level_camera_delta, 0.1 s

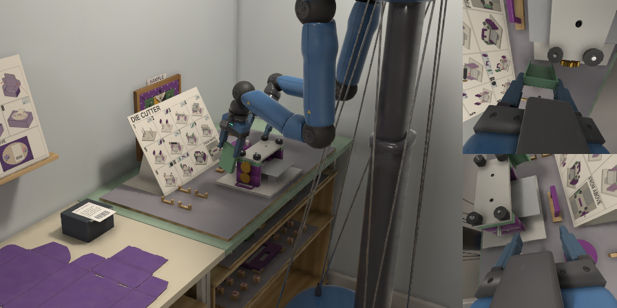R 108 873 2258, -36 71 -61, -86 0 51, 76. L 4 835 1991, -20 97 16, 73 25 -64, 59. Base. Camera 1001, 0 39 92, 100 -1 0

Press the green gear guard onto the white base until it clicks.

R500500500 L527528469487486487491 B500500500
